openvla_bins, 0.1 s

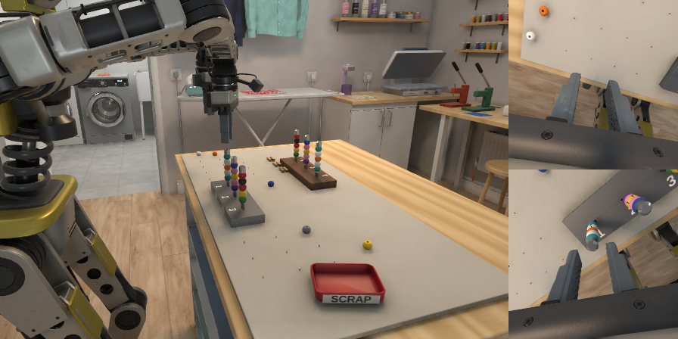R -71 -86 914, 1 94 33, -13 33 -94, 30. L -144 -189 1121, 0 94 33, 39 31 -87, 30. Base. Camera 1213, 0 -94 -33

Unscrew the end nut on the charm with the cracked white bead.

128 130 130 128 146 134 70 128 128 128 128 128 128 70 128 128 128
